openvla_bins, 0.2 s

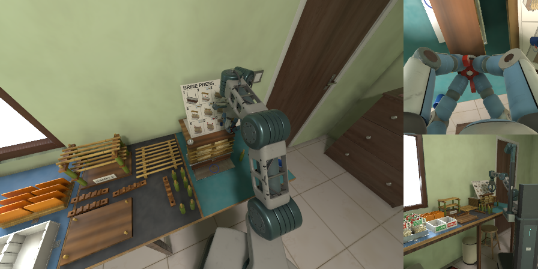R 154 -36 707, 0 71 71, 63 -55 55, 16, tips 0 -19 157, 17 0 156, 0 16 156, -18 0 154. Base. Head 25 45. Camera 707, 0 -71 -71

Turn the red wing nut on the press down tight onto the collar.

128 128 128 128 133 133 3 128 128 128 128 128 128 128 128 128 128 128 128 128 128 128 128 128
